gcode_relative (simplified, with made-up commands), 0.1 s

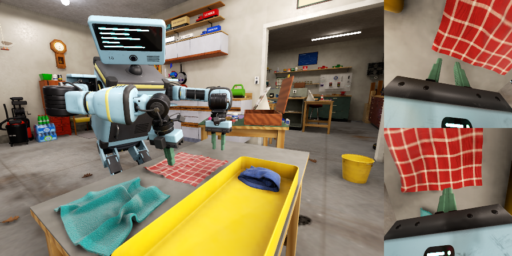R 593 -101 69, -9 24 -97, 94 35 0, 0. L 582 171 63, 0 -1 -100, -93 -36 0, 30. Base. Camera 1107 -457 302, -73 65 -18, 67 74 -2

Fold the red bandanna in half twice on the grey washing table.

M100 (base) -1.1 -15.2 2.1
